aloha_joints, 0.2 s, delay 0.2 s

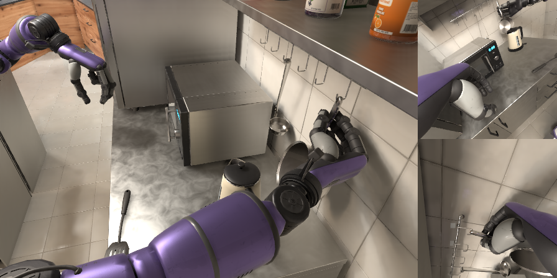R joints 105 24 -112 44 -141 -18 3, 1216 -198 427, 34 90 26, 91 -25 -32, 4, tips 25 66 217, 37 98 219, 7 95 219, -22 91 212, -49 97 192. L joints 136 92 -100 136 97 -75 39, 518 451 250, 0 -18 -98, -98 21 -3, 46, tips 26 -46 218, 41 -118 220, 11 -118 220, -17 -71 116, -37 -68 104. Torso joints 403. Camera 728 -747 829, 20 78 -59, 97 -25 0
[2.378, 1.606, -1.742, 2.374, 1.694, -1.315, 0.676, 0.27, 0.026, -0.046, 0.218, 0.041, -0.118, 0.220, 0.011, -0.118, 0.220, -0.017, -0.071, 0.116, -0.037, -0.068, 0.104, 1.829, 0.417, -1.950, 0.768, -2.458, -0.322, 0.058, 0.03, 0.025, 0.066, 0.217, 0.037, 0.098, 0.219, 0.007, 0.095, 0.219, -0.022, 0.091, 0.212, -0.049, 0.097, 0.192, 0.403]

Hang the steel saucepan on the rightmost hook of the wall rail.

[2.377, 1.606, -1.742, 2.375, 1.693, -1.315, 0.676, 0.27, 0.027, -0.046, 0.218, 0.041, -0.118, 0.220, 0.011, -0.118, 0.220, -0.017, -0.071, 0.115, -0.037, -0.068, 0.105, 1.831, 0.412, -1.959, 0.758, -2.461, -0.331, 0.067, 0.13, 0.026, 0.055, 0.217, 0.037, 0.109, 0.219, 0.007, 0.108, 0.219, -0.022, 0.106, 0.212, -0.049, 0.109, 0.191, 0.403]
